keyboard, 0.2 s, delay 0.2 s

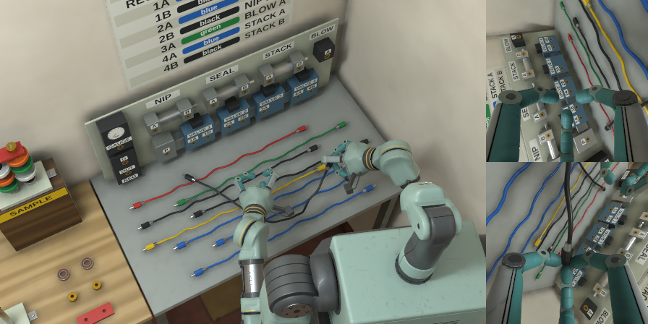R 230 1591 949, -59 70 41, -41 -70 59, 8, tips 0 -17 133, 12 8 132, -4 2 128. L 38 1612 908, 11 38 92, 30 87 -39, 28, tips 0 23 133, 19 -11 133, -19 -11 133. Base. Camera 1761, -1 86 51, 100 1 0

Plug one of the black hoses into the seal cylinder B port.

R> a12 r3 w6 k1 q3 l2 x8
